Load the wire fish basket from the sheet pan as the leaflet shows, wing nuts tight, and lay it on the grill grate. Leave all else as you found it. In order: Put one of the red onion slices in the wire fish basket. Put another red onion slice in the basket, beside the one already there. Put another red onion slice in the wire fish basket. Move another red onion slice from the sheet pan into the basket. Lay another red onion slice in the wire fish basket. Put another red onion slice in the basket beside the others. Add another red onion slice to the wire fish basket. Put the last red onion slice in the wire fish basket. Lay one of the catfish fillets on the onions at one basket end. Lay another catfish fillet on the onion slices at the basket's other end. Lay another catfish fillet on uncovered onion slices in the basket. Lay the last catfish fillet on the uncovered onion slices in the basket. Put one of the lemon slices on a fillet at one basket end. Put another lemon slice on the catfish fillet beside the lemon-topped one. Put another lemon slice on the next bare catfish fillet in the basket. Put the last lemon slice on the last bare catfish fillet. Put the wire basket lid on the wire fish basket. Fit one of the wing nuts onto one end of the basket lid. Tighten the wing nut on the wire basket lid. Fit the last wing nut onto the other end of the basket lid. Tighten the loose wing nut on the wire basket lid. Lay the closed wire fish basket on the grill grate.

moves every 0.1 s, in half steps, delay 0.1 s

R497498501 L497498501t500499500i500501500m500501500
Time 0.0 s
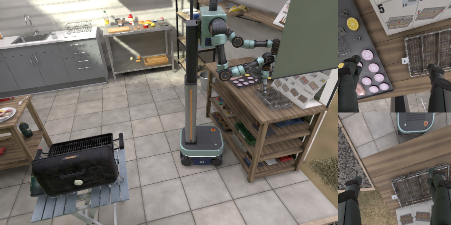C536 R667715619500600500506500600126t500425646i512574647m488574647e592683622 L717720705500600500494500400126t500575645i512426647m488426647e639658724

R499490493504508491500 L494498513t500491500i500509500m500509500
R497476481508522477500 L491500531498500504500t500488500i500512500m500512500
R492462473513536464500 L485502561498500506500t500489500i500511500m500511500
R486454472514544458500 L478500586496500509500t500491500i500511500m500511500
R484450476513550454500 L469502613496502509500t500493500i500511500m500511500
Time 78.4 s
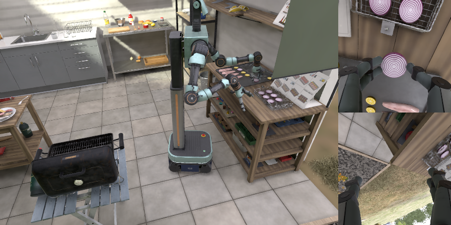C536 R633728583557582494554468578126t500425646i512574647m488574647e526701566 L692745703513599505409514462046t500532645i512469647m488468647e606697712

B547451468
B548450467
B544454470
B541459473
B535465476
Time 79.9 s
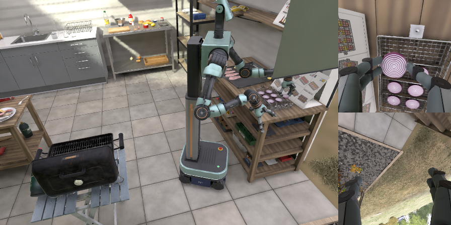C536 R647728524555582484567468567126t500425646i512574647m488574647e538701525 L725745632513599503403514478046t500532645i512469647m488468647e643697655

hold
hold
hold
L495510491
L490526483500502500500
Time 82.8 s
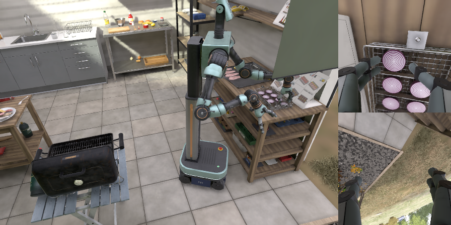C536 R647728524555582485567468567126t500425646i512574647m488574647e538701525 L725755628513599503403514479056t500537645i512464647m488464647e642697653

L488466549501528509500
L485482565500536511500
L484486572500538511500
L484490574500538511500
L485492570502536512500
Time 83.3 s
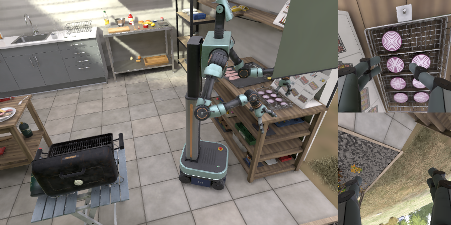C536 R647728524555582485567468567126t500425646i512574647m488574647e538701525 L722746640508600500400508503056t500537645i512464647m488464647e642700662

L487492560502532512500
L490492544501524509500
L493494525
hold
L497498501500500500500
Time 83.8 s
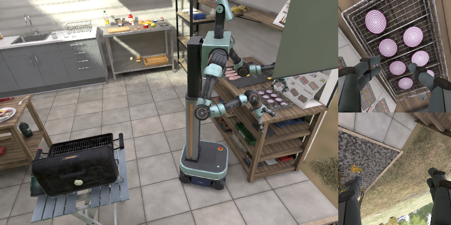C536 R647728524555582484567468567126t500425646i512574647m488574647e538701525 L719745653500600500404500526056t500537645i512464647m488464647e643700672

hold
hold
B499506505
B499516513
B497528523
B496539533
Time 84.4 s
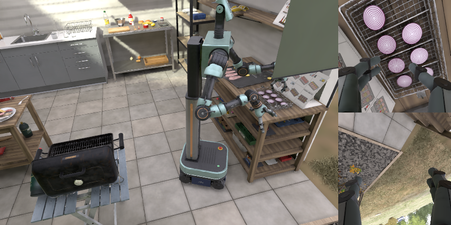C536 R649728526556582486566467568126t500425646i512574647m488574647e540701527 L718745656500600500403500525056t500537645i512464647m488464647e642700675

B494548541
B493557548
B491563554
B491567557
B490571560
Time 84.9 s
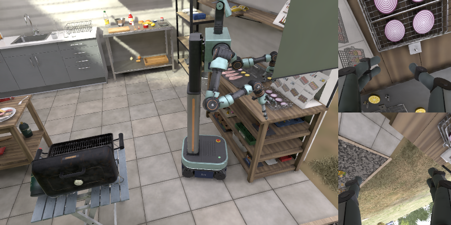C536 R665728566557582494555468577126t500425646i512574647m488574647e557701550 L715745705500600500401500510056t500537645i512464647m488464647e637700712

B490570560
B490569559
B491565556
B493558549
B494551544
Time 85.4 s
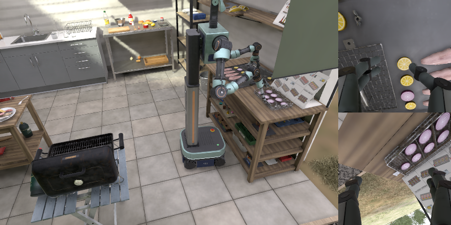C536 R678728625557582505538468587126t500425646i512574647m488574647e576701586 L698745771500600499401500489056t500537645i512464647m488464647e620701760

B495541535
B496531527
B498520517
hold
hold
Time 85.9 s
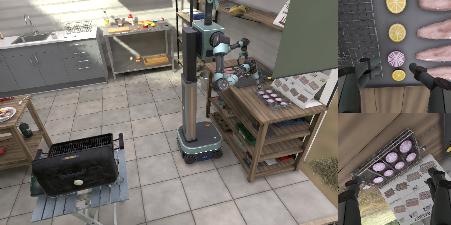C536 R680727658556582512527468591126t500425646i512574647m488574647e583701607 L682745806500600499402500478056t500537645i512464647m488464647e607700786

hold
hold
hold
hold
hold
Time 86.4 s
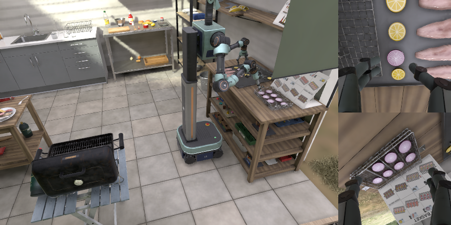C536 R680728657556582513527468591126t500425646i512574647m488574647e584701607 L683745805500600500403500478056t500537645i512464647m488464647e607700786

hold
hold
L497514503t500502501i500498500m500498500
L492532508
L489552511t500501500
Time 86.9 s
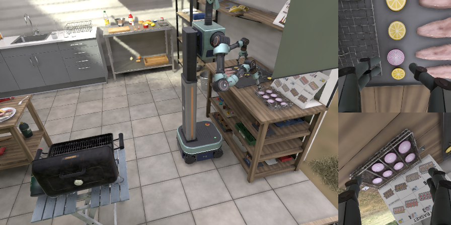C536 R680728657556582512527468591126t500425646i512574647m488574647e583701607 L682746806500600500403500478056t500538645i512464647m488464647e606700786

L492562509
L495558507
L497544501
L498530499
L498524499
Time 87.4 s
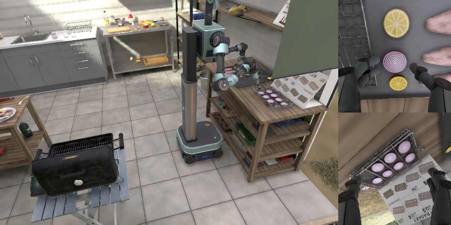C536 R680728658556582512527468591126t500425646i512574647m488574647e583701607 L681760807500600500403500478059t500539645i512463647m488463647e604702787

L497514501
hold
Li500499500
Lm500499500
Lt500496500i500504500m500504500
Lt500495500i500505500m500505500
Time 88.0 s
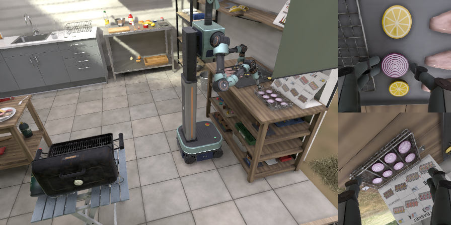C536 R680728657556582512527468591126t500425646i512574647m488574647e583701608 L681763807500600500403500478059t500539645i512463647m488463647e604702786

hold
Lt500495500i500505500m500505500
Lt500495500i500505500m500505500
Lt500501500i500505500m500501500
Lt500498500i500502500m500502500
Lt500493498i500505499m500505499
Lt500488497i500507498m500508498
Lt500488497i500508498m500509498
L496498498i500509499
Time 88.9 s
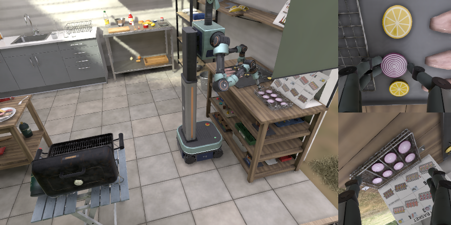C536 R680728658556582512527468591126t500425646i512574647m488574647e583701607 L681763807500600500403500478047t500532645i512468646m488467646e604702786

L498490499t500489498m500509499
L498478499i500508499
L499460502
L498444499500498500500
L502436490500494500500
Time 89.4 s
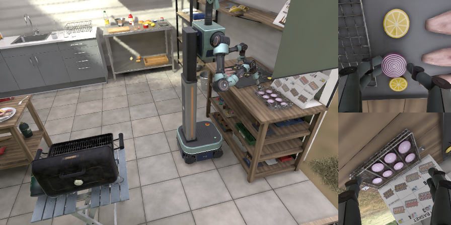C536 R680728658556582512527468591126t500425646i512574647m488574647e583701607 L681759807500600500403500478046t500532645i512469647m488468646e604702787

L505440478499490502500
L509456463498480506500
L512472453496470509500
L513486445495464511500
L514490443494464508500
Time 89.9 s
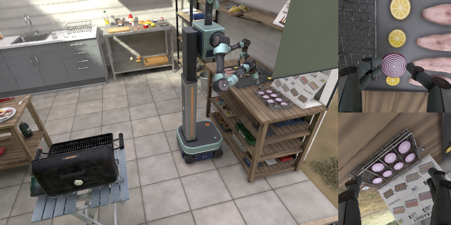C536 R680728657556582512527468591126t500425646i512574647m488574647e583701607 L683747799496600498408495462046t500532645i512469647m488468646e608700783

L513492440494464508500
L511490444494466508500
L510492452497470507500
L507494464498478506500
L504496480498488504500
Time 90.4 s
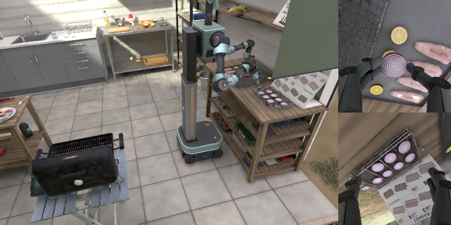C536 R680728657556582512527468591126t500425646i512574647m488574647e583701607 L687745785490599492423487437046t500532645i512469647m488468646e614697776

hold
hold
hold
hold
hold
B500494495
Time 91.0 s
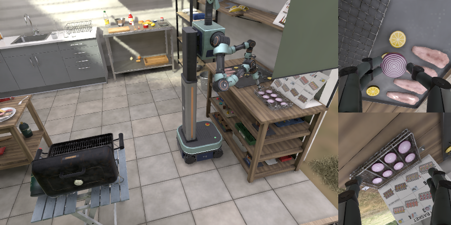C536 R680728658556582512527468591126t500425646i512574647m488574647e583701607 L687745784489599491426486434046t500532645i512469647m488468646e615696774

B500485487
B501473477
B501462468
B501451460
B500443453
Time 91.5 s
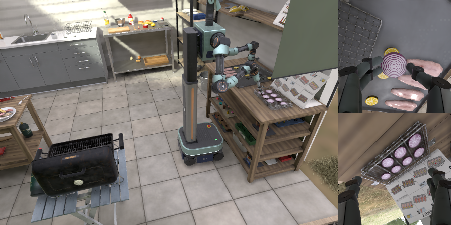C536 R679727643557582509532468589126t500425646i512574647m488574647e580701597 L693745768489599491422486439046t500532645i512469647m488468646e622696762

B499436446
B499433442
B499429439
B499430440
B499430440
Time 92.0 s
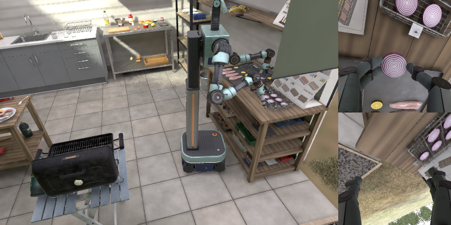C536 R670728588557582498549468581126t500425646i512574647m488574647e564701563 L708745709487599494412486455046t500532645i512469647m488468646e636696717

B499433443
B500436446
B500445453
B500452459
B500463468
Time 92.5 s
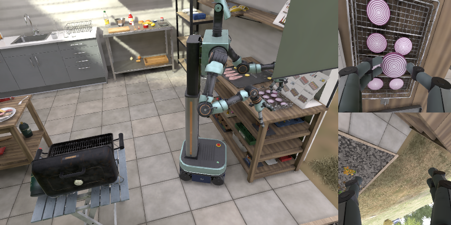C536 R650728535556582487563467570126t500425646i512574647m488574647e541701532 L710745646486599497405486473046t500532645i512469647m488468646e642696669

B500473477
B500485487
hold
hold
hold
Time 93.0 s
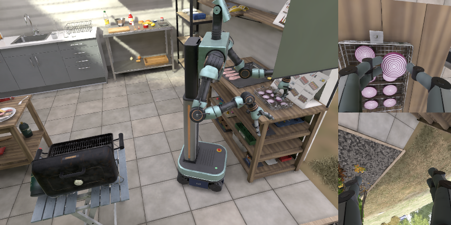C536 R639728517555582483568467565126t500425646i512574647m488574647e531701523 L708745624486599498403486480046t500532645i512469647m488468646e641696652

hold
hold
hold
hold
hold
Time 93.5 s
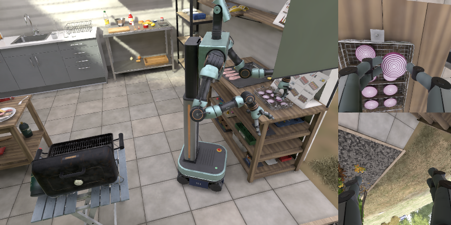C536 R640728518555582483568468565126t500425646i512574647m488574647e531701522 L708745624486599497403486480046t500532645i512469647m488468646e642696652

hold
L503512503
L506528502
L504548502
L499556502
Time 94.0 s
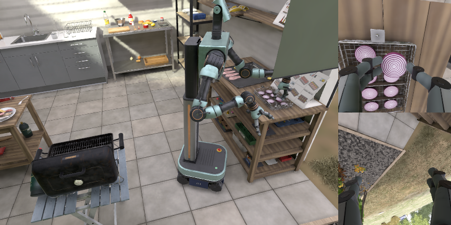C536 R640728518555582483568468566126t500425646i512574647m488574647e531701522 L709747624486599497403486480046t500532645i512469647m488468646e642695652

L495554502
L493542501
L494530499
L494524499498500499500
hold
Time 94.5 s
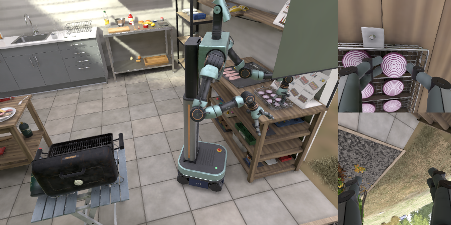C536 R640728518555582483568468566126t500425646i512574647m488574647e531701522 L708760624486599497403486480046t500532645i512469647m488468646e642696652

hold
hold
Lt500492499i500506499m500506499
Lt500497500i500502500m500502500
Lt500501500i500499500m500499500
Lt500502500i500498500m500498500
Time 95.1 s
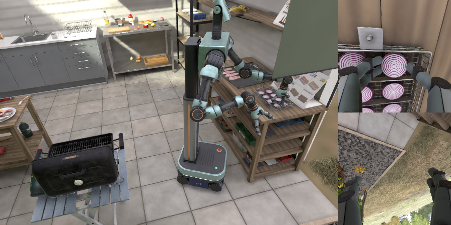C536 R640728518555582483568468566126t500425646i512574647m488574647e531701522 L708762624486599497403486480047t500532645i512469647m488468647e641696653

Lt500503500i500496500m500496500
L499500502
hold
hold
L499498502i500498500m500497500
L501484503
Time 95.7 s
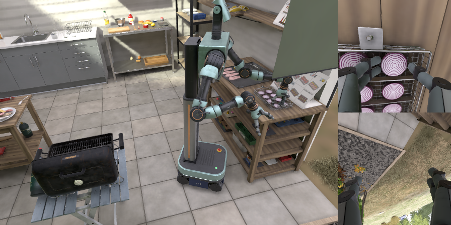C536 R640728518555582483568468566126t500425646i512574647m488574647e531701522 L708762624486599497403486480053t500536646i512466647m488465646e642696653

L501468503i500498500
L501448503t500501500i500499500m500501500
L499440502m500501500
L499444502
L499458502
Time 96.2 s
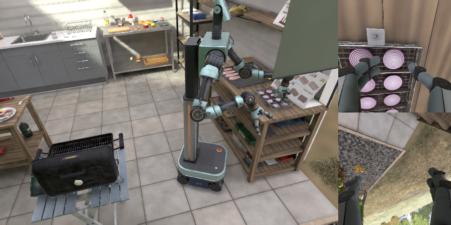C536 R640728518555582483568468566126t500425646i512574647m488574647e531701522 L709753624486599497403486480055t500536646i512464647m488463647e641696653

L499478502
hold
L499498502
hold
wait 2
Lt500503501i500498501m500499501
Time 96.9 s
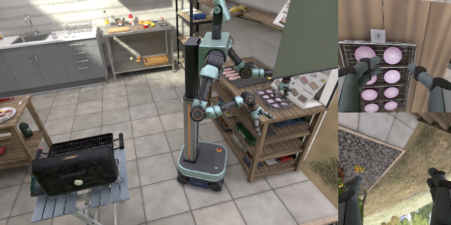C536 R640728518555582483568468566126t500425646i512574647m488574647e531701522 L709747624486599497403486480056t500536646i512464647m488463647e642696652

Lt500512503i500489503m500490503
Lt500522503i500478502m500478502
Lt500532500i500468500m500468500
Lt500526498i500475498m500475498
Li500483497m500483497
Lt500509498i500492498m500491498
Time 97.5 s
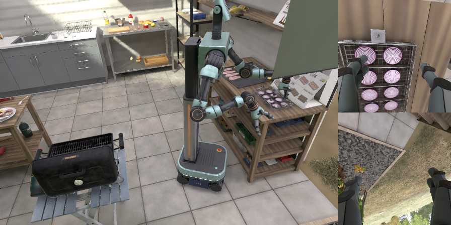C536 R640728518555582483568468566126t500425646i512574647m488574647e531701522 L709747625486599497403486480115t500566648i512434649m488435649e642696652

Lt500506498i500495499m500495499
Lt500504499
L497498512500496500500t500491500i500509500m500510500
L494496530501486498500t500487500i500512500m500512500
L490496554503476499500i500511500m500511500
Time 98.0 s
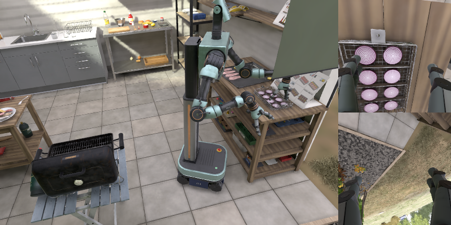C536 R640728518555582483568468566126t500425646i512574647m488574647e531701522 L709747625486599497403486480126t500576645i512426647m488426647e642696653

L485496576503466497500t500491499i500510499m500510499
L484496587503462497500t500493500i500511500m500511500
L485496591503460497500t500494500i500511500m500511500
L486496590503460499500t500494500i500511500m500512500
L486496590503460499500t500494500i500511498m500512497
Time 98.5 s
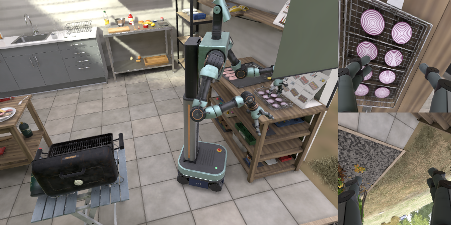C536 R640728518555582483568468566126t500425646i512574647m488574647e531701522 L706747643490599496413489452094t500558646i512446647m488447647e637702667

L486496588503460497500t500493500i500511494m500511493
L486496590503460497500t500492500i500512489m500512487
L483496591503460497500t500491498i500511486m500507491
L484496589503460499500t500491495i500504493m500504493
L484496587503460499500t500491491i500503494m500503495
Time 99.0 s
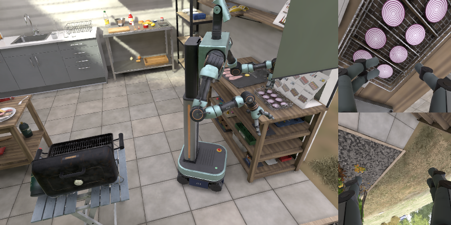C536 R640728518555582483568468566126t500425646i512574647m488574647e531701522 L703746663493600496433492427069t500549646i512463639m488464638e631704688

L486496588505460498500t500490488
L486496590505460498500t500495493
L484496589503460497500t500497495
L484496587503460497500t500498496
L484496589503460497500t500498500i500501500m500501500
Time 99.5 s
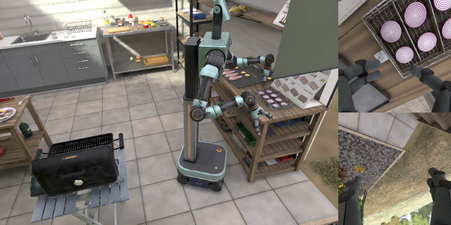C536 R640728518555582483568468566126t500425646i512574647m488574647e531701522 L699745688497600497465496406051t500536634i512468631m488468631e625698711

L484496587503460497500t500498501i500503499m500503499
L484496589503460497500t500499499i500499500m500499500
L487494575503466497500i500499500m500499500
L489496561503472499500
L493496536501484498500
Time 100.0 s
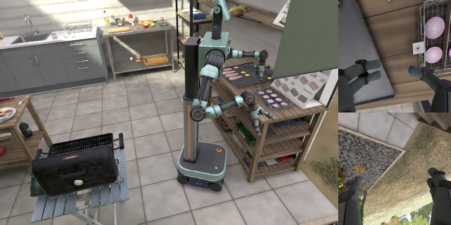C536 R640728518555582483568468566126t500425646i512574647m488574647e531701522 L696745710500600500500500400048t500533631i512468631m488468631e619685731

hold
L497498501500498500500
hold
hold
B499501505
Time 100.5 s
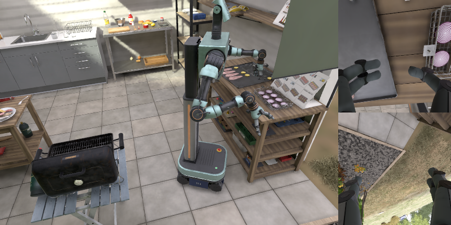C536 R640728518555582483568468566126t500425646i512574647m488574647e531701522 L695745715500600500508500400048t500533631i512468631m488468631e618681734

B496506518
B492511537
B489516553
L496500509 B486519562
B486519562
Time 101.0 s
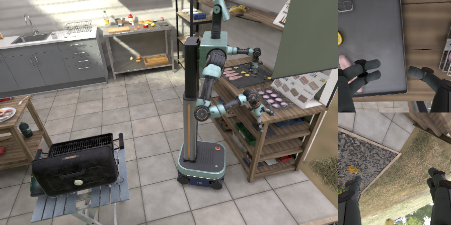C536 R646728527556582487564467570126t500425646i512574647m488574647e539701524 L687744726500600501514501401048t500533631i512468631m488468631e606681743

B488516554
B492512540
B496506521
hold
hold
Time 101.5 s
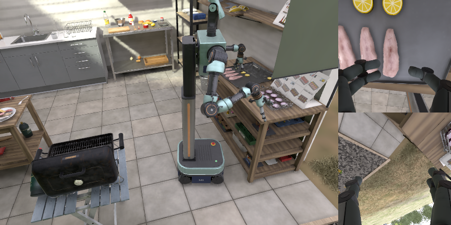C536 R658727555557582497549468581126t500425646i512574647m488574647e552701531 L661745759500600500532500405048t500533631i512468631m488468631e582681758

hold
hold
hold
hold
hold
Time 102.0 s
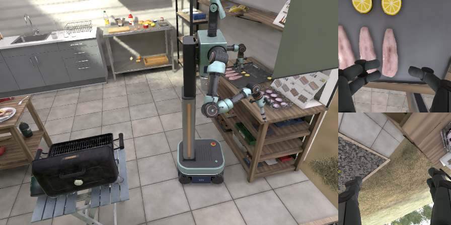C536 R658728554557582498550468581126t500425646i512574647m488574647e552701531 L662745758500600500532500405048t500533631i512468631m488468631e583681758

hold
L493514501
L484534506
L479560508500498500500
L481570509
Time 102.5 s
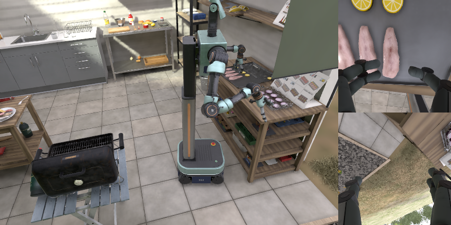C536 R658728554557582498550468581126t500425646i512574647m488574647e552701531 L661748759500600500532500405048t500533631i512468631m488468631e582682757

L488564503
L496546500501500498500
L499530497
L498522499
L498516499
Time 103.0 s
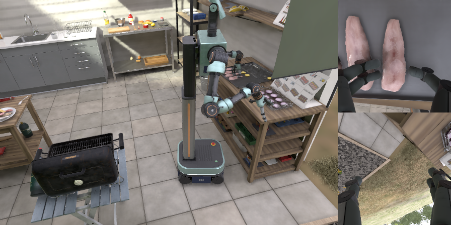C536 R658728554557582498550468581126t500425646i512574647m488574647e552701531 L658762760500600500533500406048t500533631i512468631m488468631e581689752

L499512497
L500506489
L503500482
L506498485
L506498492
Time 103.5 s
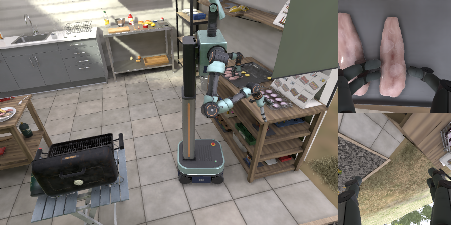C536 R658728554557582497550468581126t500425646i512574647m488574647e552701531 L659765759500600500533500406048t500533631i512468631m488468631e581691749

L504500500
L503502503
L504506506
L504506506
L503504503
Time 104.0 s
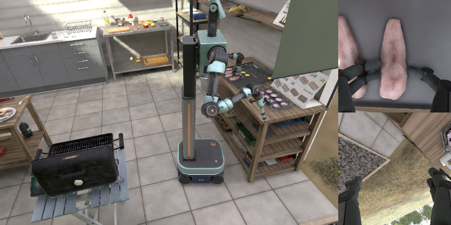C536 R658728554557582498550468581126t500425646i512574647m488574647e552701531 L660766758500600500533500406048t500533631i512468631m488468631e583692748

hold
hold
Lt500497499i500504500m500504500
Lt500496499i500505500m500505500
hold
Li500505500m500501500
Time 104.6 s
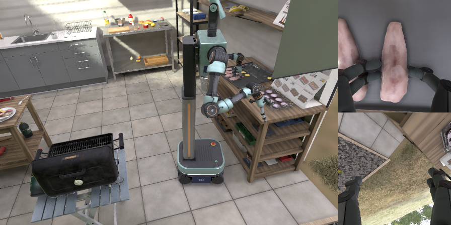C536 R658728554557582498550468581126t500425646i512574647m488574647e552701531 L661767759500600500533500406044t500531630i512470631m488470631e584693747

Li500501500
Lt500496499i500502499m500503499
L498498499t500495499m500504499
L498488499i500503499
L498474499
L498452499i500503499
L502434494t500495498
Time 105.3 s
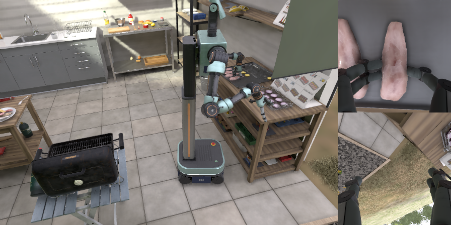C536 R658728554557582498550468581126t500425646i512574647m488574647e552701531 L661765759500600500533500406041t500529630i512472631m488471631e583692748

L519428471500502500500
L540440443500504500500t500494498i500505498m500505498
L559458419500504500500
L568476407500506500500
L570484404499506502500
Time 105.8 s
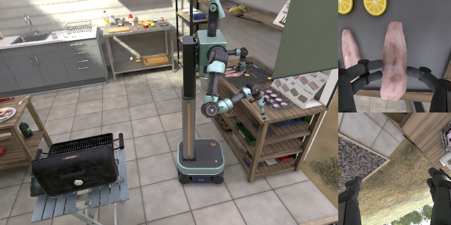C536 R658728555557582497550468581126t500425646i512574647m488574647e552701531 L666751751501600500532500405040t500529630i512472631m488471631e588692746

L569486405500506500500
L570486404500506500500
L567486405500506500500
L567486405500506500500
L567486405501506498500
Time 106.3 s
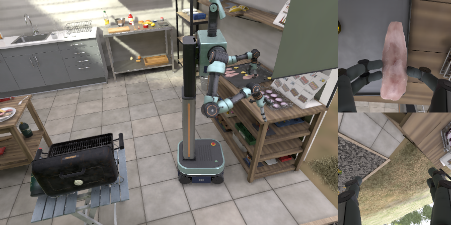C536 R658728554557582497550468581126t500425646i512574647m488574647e552701531 L687748725500600500526500404040t500529630i512473630m488471630e608701721

L567486409501506498500
L560488417
L545490436500504500500
L530492456
L515494480
